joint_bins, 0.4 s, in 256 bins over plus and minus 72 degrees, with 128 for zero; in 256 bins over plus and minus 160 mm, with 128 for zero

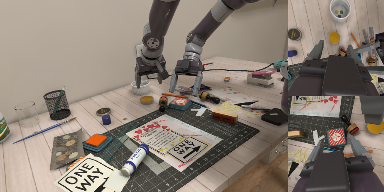R joints -10 72 13 49 -137 -62 52, 534 32 53, -22 58 -79, 93 36 0, 88. L joints -1 31 54 57 56 12 -71, 614 135 105, 51 -19 -84, -34 -94 1, 78. Torso joints 696. Camera -25 565 378, 78 -49 -39, -57 -82 -11

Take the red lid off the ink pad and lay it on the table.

126 135 128 124 129 131 128 238 130 120 136 128 122 140 111 211 128
